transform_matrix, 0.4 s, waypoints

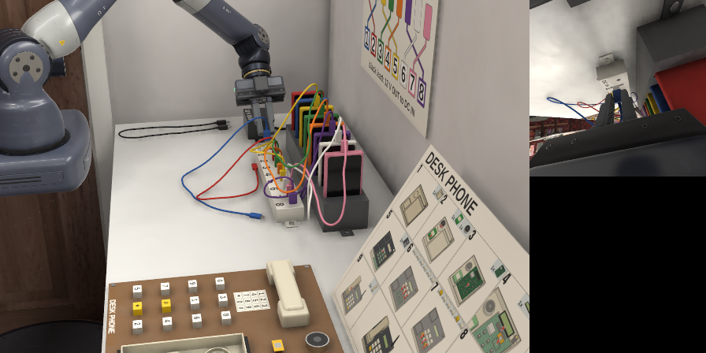R 568 58 875, 3 -70 -71, 100 1 3, 15. Base. Camera 312 -1496 1535, 14 88 -44, 99 -17 -1
matrix: 0.015 0.999 0.031 0.568 0.709 0.011 -0.705 0.058 -0.705 0.032 -0.709 0.875; gripper: 0.015
base: 0.000 0.000 0.000

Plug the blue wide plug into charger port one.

matrix: 0.016 0.999 0.033 0.569 0.710 0.012 -0.704 0.054 -0.704 0.034 -0.709 0.874; gripper: 0.000
